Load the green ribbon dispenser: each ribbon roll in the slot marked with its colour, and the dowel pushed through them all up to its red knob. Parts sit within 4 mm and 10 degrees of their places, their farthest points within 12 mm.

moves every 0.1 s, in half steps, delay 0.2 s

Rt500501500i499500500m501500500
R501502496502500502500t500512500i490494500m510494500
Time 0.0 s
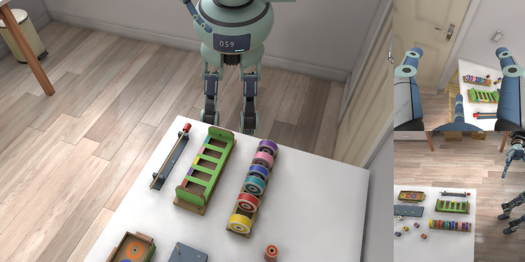C550 R511611457581519445443511419142t500418647i571541647m429541647e498522503

R503504488503500507500
R506510473503500515500t500510499i491495499m509495499
R509518457507500522500t500507499i491495499m509495499
R513526439510500529500t500506500i490495500m510495500
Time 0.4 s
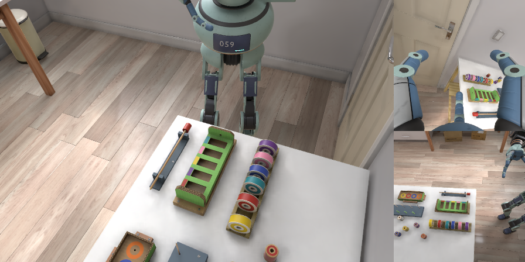C550 R511612456581523445442510419125t500429647i561535647m439535647e499522503

R516534426513504534500t500505500i490494500m510494500
R518538416513508534500t500506500i489494500m511494500
R520540408514510532500t500507500i491494500m509494500
R519544404514514530500t500508500i496497500m504497500
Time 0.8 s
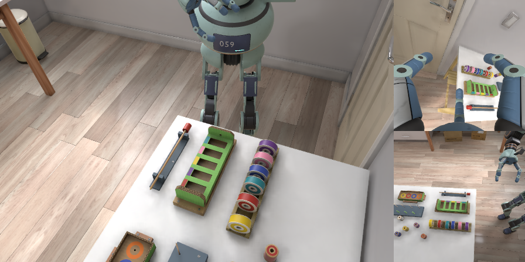C550 R514619442573544448440503420103t500437647i550529647m450529647e507520502

R519544404514518528500t500509500i497498500m503498500
R521546406515522526500t500509500
R522546407513524523500t500499501i494497500m506497500
R521546404511528523500t500501500i499500500m501500500
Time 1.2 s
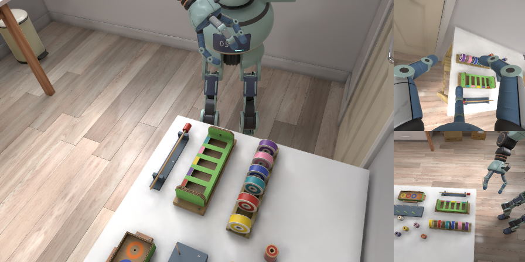C550 R517629421556563447433498426086t500447646i543525647m457525647e513520498

R521546404510528521500t500503500i497498500m503498500
R522546407508530520500t500510499i492495499m508495499
R521546406508532520500t500502500i502501500m498501500
R520546408506534518500
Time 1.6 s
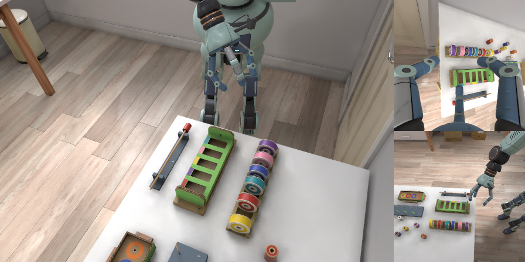C550 R521639401535576444421492440079t500451647i540523647m460523647e517524488

R522544411504534517500
R519542412502536517500
R519542414501536515500
R518540420499536514500
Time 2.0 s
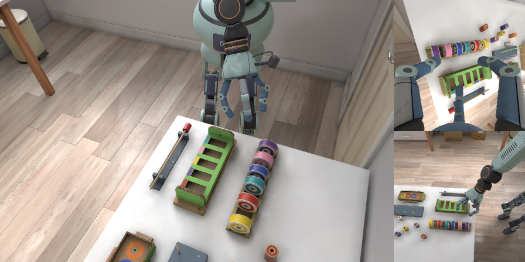C550 R525649381510581442410483460081t500452647i542524647m458524647e523531475

R518538420497536514500
R517534424495534511500
R515532432494532509500
R512526447494526507500
